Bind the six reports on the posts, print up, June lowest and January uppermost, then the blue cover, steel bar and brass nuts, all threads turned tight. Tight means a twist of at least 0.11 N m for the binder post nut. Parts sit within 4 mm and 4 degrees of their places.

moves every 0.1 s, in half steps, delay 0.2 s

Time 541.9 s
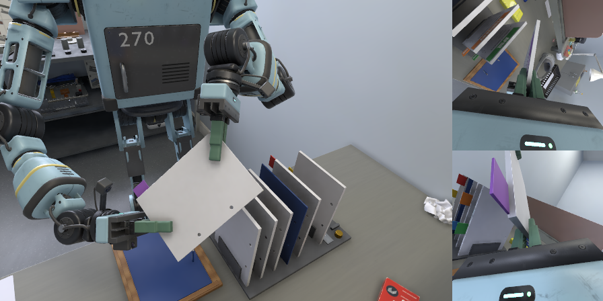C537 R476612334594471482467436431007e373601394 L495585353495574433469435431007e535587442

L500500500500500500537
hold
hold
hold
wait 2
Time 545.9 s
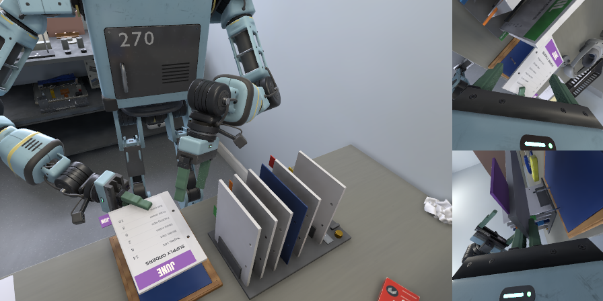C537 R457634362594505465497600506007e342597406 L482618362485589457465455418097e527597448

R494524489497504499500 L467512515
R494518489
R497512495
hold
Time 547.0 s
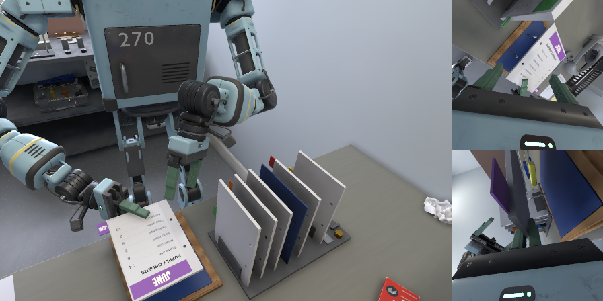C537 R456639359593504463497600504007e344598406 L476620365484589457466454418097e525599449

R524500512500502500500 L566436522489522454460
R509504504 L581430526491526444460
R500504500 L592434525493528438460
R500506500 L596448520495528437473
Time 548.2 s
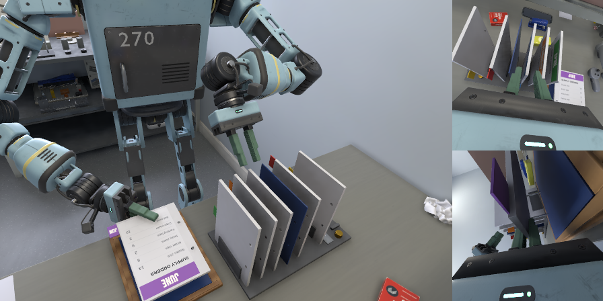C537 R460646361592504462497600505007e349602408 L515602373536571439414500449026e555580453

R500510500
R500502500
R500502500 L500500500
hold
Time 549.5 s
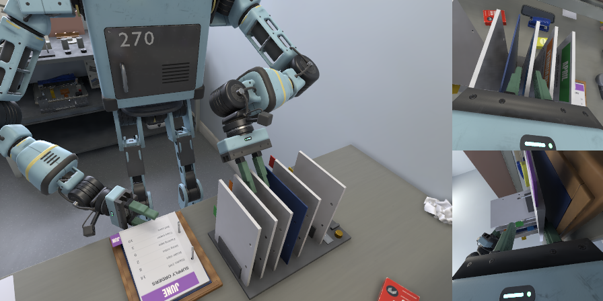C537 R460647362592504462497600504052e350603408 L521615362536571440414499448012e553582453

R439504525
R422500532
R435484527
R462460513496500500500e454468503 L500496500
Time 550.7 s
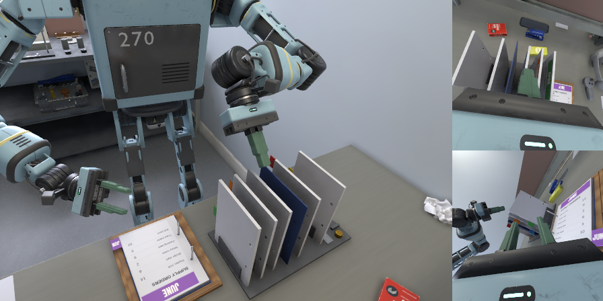C537 R446624358593486465482565426036e336595410 L521590363535571439414497449000e556572449

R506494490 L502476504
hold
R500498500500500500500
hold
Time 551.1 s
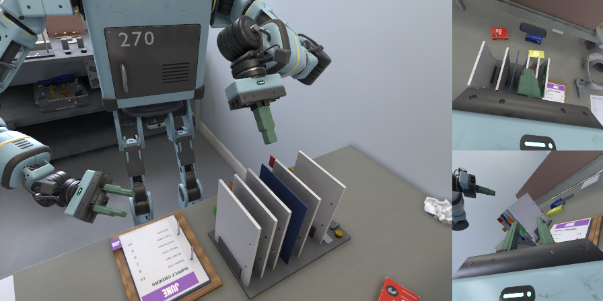C537 R448622355593484468478542412036e339596408 L522581365534572439415496448000e557569448

hold
L490528512499500498526
L480558522501500497500
L474576529503500496500
L473576530500500496500
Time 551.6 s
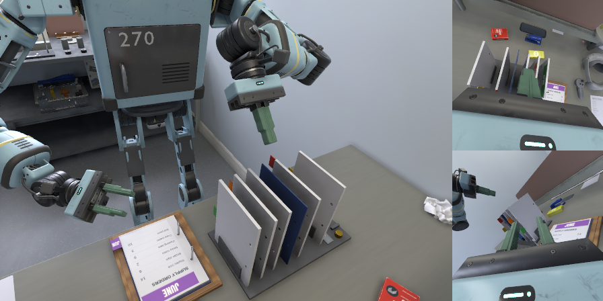C537 R448622355594484469478542412036e339596408 L521586366534571439415496448013e556572449

L475568526500502496500
L483550520
L492526511
L497508504
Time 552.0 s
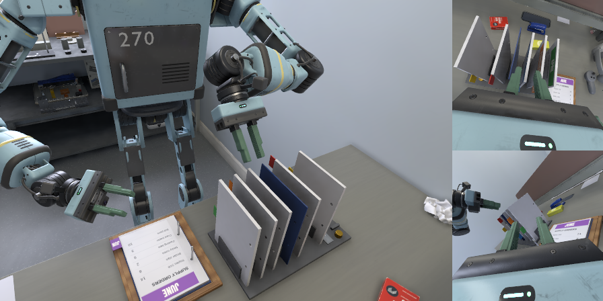C537 R448622355594484469478542412036e338596408 L516601372536571439414499448026e555579453

hold
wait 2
R503486489484502495500 L510524481
R509474478466502491500 L521548462502500499500
R514470470446504496500 L524554459
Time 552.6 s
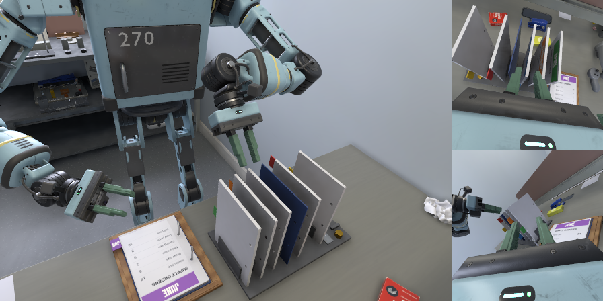C537 R448621355593483469478541412036e339596408 L515603373536571439414499449026e554580454

R516472467429508506500 L520542465
R524478463417512514500 L515530477
R533488460415516519500 L509518486500500500474
R543498457424516519500 L503508494
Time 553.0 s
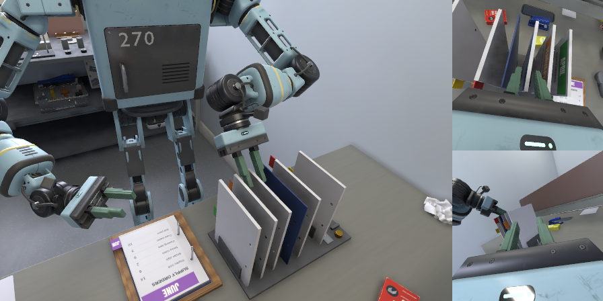C537 R451615348592470476474498404036e347599405 L520613364536571440414500448026e553582453

R545506456436514515500
R540510464450510512500
R532510474464506509500
R518506486480504506500
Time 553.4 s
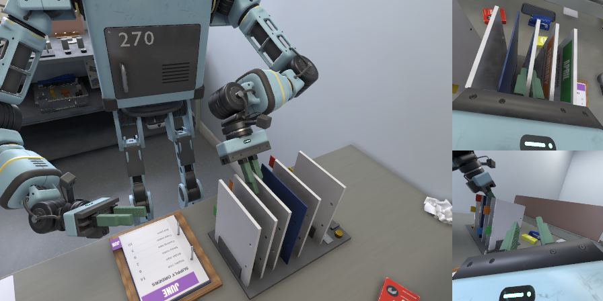C537 R461615338594471482468443425036e360601399 L520615363536571440414500448007e553582453

R506502495 L500496500
L500482500
R500498500500500500500 L500462500
R500500500 L501430497
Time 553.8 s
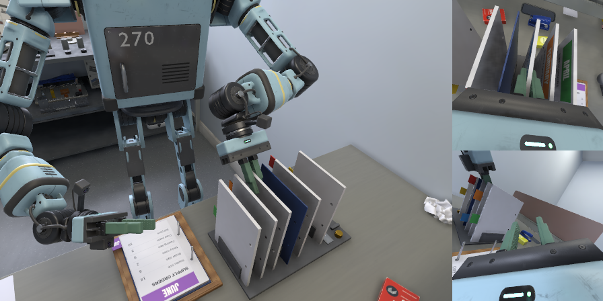C537 R463616336594472483468435431036e363602398 L520614363536571440414500448007e553582453

L502406499498500501500
L504394507497500504500
L507398514498498505500
L511402521496498509500
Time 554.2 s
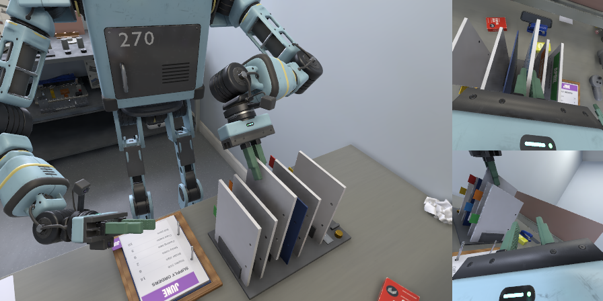C537 R463616336594472483468435431036e364602398 L521598363536571440414499448007e555574450

L513404525494496514500
L513400529490494519500
L508394532485492523500
L495398539481490532500e520474512
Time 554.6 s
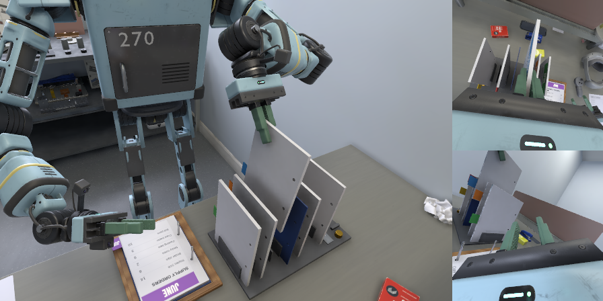C537 R463616336594472483468435431036e364602398 L523577368530573438416490447007e560567450

L476414541478486545500e527466517
L450466530483482554500e515488512
L431520511491480556500
L427562481500480547500
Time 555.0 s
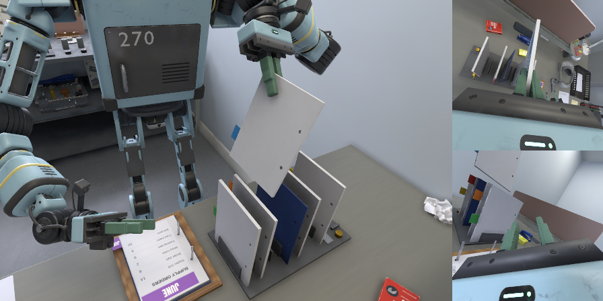C537 R463616336594472483468435431036e364602398 L520557377516570430428459443007e564562453

L437580456506484533500
L451586440509486522500
L460580431509488518500
L465564433506490515500
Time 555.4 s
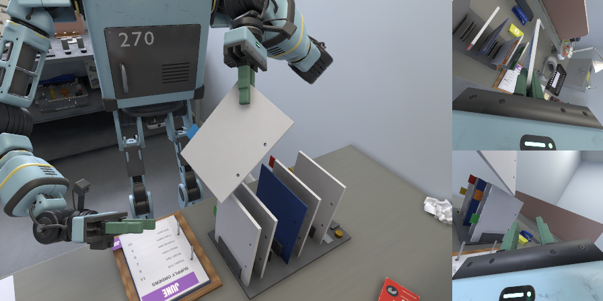C537 R463616336594472483468435431036e363602398 L506571371502574432453441434007e555573448

L467548436500492513500
L470528446496494513500
L474514459493496513500
L486504478493498508500
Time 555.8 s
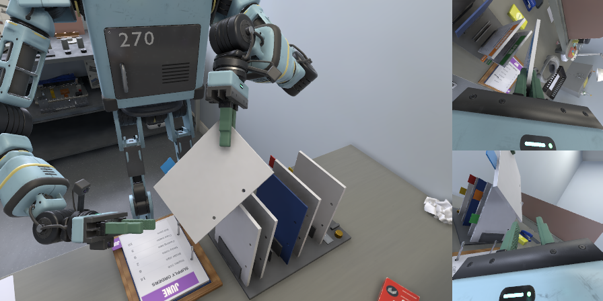C537 R463616336594472483468435431036e363602398 L498584357498576435465439429007e545578442

hold
hold
L500498500
hold
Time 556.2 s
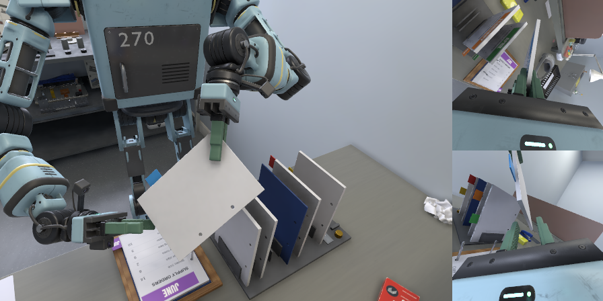C537 R463616336594472483468435431036e363602398 L496585353496574433469435431007e544579442

hold
R527490495
R554482490499500498500
R560480489
R550486492500498500500
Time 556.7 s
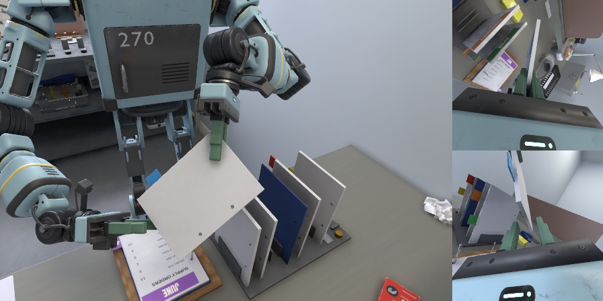C537 R469614335594471483467435431036e368602396 L495585353496574433469435431007e544579442

R534490496
R521492496500500500464
hold
hold
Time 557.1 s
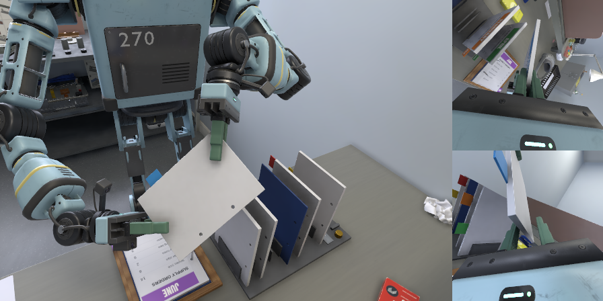C537 R477612334594471483468435431027e374601394 L495585353496574433469435431007e544579442

R500500500
hold
hold
R500500500
hold
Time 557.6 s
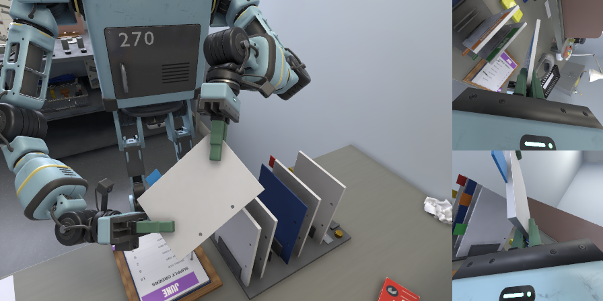C537 R477611334594471484468435431007e375601394 L495585353496573432469435431007e544579442

hold
hold
L500500500500500500537
hold
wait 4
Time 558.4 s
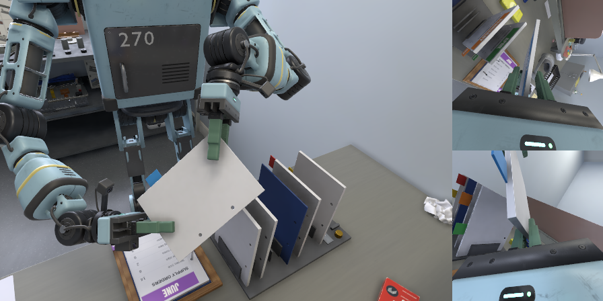C537 R477612333594471483468435431007e375601394 L496585353496573432469435431044e544579442

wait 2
R494504497 L500496504
R482516491 L500486513
R468532485 L501480520
R453546479 L501478520
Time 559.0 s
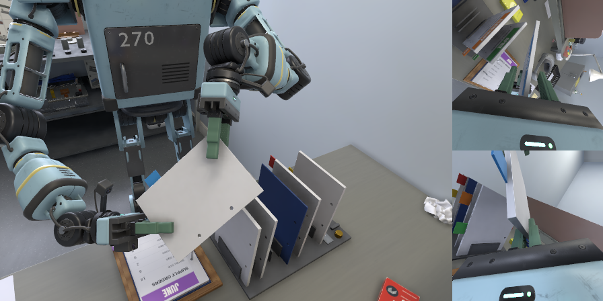C537 R474614332594471484468435431007e375601394 L496583355496573432469434431044e544579442

R439540482522498495500 L501482515
R423516490556494487500
R422500507581490483500 L494508505504502503500
R436494520591484480500 L480526513511504503500
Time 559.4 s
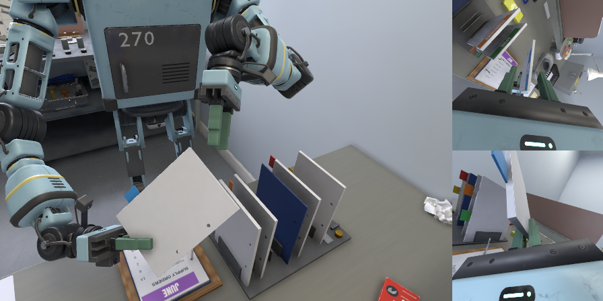C537 R460620329593470478467459415007e370601395 L496580357495574433469435431044e546578442

R454496533592480482500 L471544522515506503500
R467502544592482482500e427480515 L462560527521508505500
R478512552591486484500 L457574527521506505500
R490520555590490487500 L457580525520506503500
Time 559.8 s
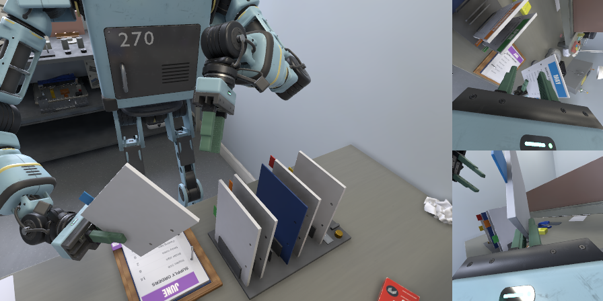C537 R451620336592474471476520405007e352598399 L490589361490580441468441426044e543581443

R501524554588492488500 L460580518517504502500
R511532555590492487500 L466578509513504502500
R517540550586494487500 L471568501508504503540
R521542545581494487500 L478554500505502502540
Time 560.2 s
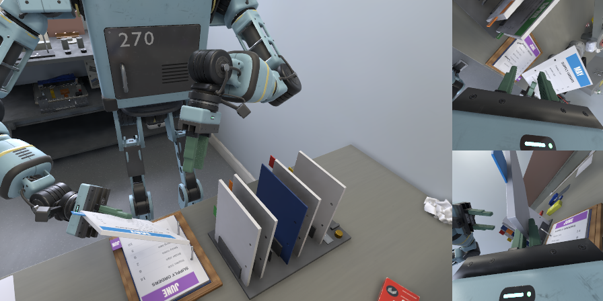C537 R451626347592488464486578439007e343596404 L481606365487587452466450420044e538587444

R519538537569494489500 L482542500503502501540
R517534529552496491500 L488532499503502501537
R516528521537500494500 L491524500
R513522516528500497500 L494518501503500501500
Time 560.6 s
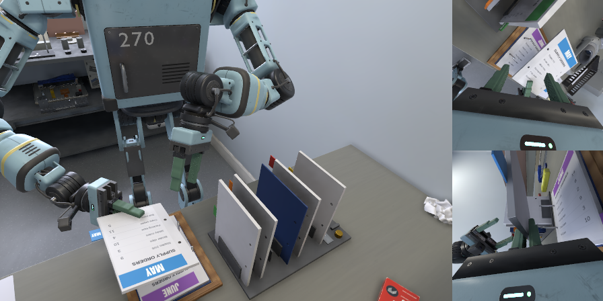C537 R456635356593501464496599491007e344597404 L477617365485588455466453419095e535590445

R508514512519500497500 L496512500
R506510508511502499500 L497510499
R505508504506502499500
L500502500
